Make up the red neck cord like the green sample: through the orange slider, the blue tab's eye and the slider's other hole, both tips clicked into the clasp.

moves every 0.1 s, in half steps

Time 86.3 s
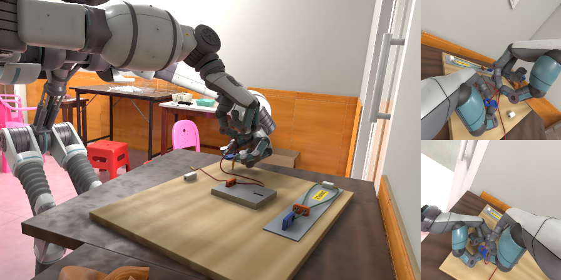C514 R521552457499600500583501444000t524549633i528564636m509556579e402491409 L519565457426537444440500580007t524463634i527426635m509444579e528538622

R517510487 L515500487
R517510489 L515500487
R515508489 L515500489
R509506493 L511500493
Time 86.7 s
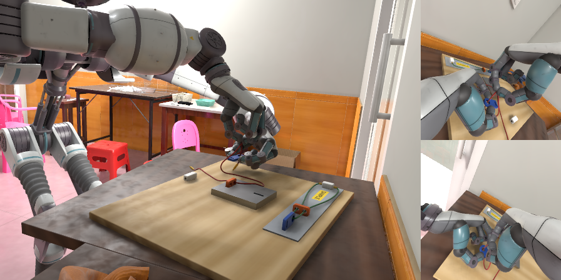C514 R524554455499600500583501444000t524549633i528564636m509556579e403493409 L522565455426537444440500580007t524463634i527426635m509444579e529540619

hold
hold
hold
hold
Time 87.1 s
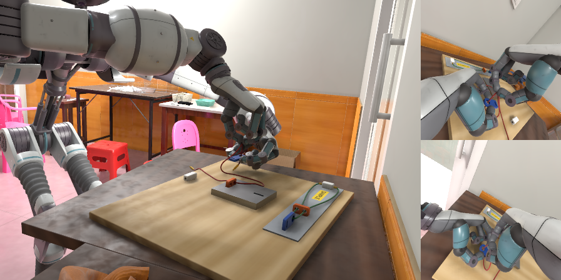C514 R524554455500600500583500444000t524549633i528564636m509556579e403493409 L522565455426537444440500580007t524463634i527426635m509444579e529540619

hold
hold
Rt501504497i501497497m500500501
Rt500499499i500504499m500499507
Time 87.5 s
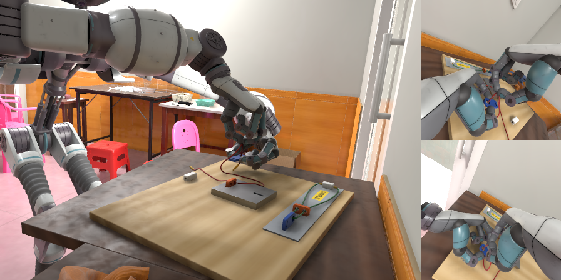C514 R524554455500600500583500444000t525548633i528564635m509555579e403493409 L522565455426537444440500580007t524463634i527426635m509444579e529540619

Rt500493500i499511500
Rt499491501i498512501m500498510
Rt500493501m499501508
Rm499501506
